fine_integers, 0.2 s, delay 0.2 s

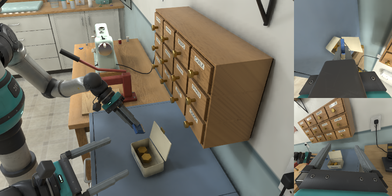R 347 -292 1147, 92 39 -7, 33 -86 -40, 80. L 443 19 979, 59 -40 -70, 67 -24 70, 11. Camera 346 -697 1577, 17 82 -55, 98 -22 -2
34713,-29235,114704,-19725,79,-16910,8000,44330,1854,97900,19962,13020,3888,1120

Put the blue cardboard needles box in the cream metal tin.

34701,-29255,114698,-19724,75,-16909,8000,43905,-755,98315,21372,11730,5512,834
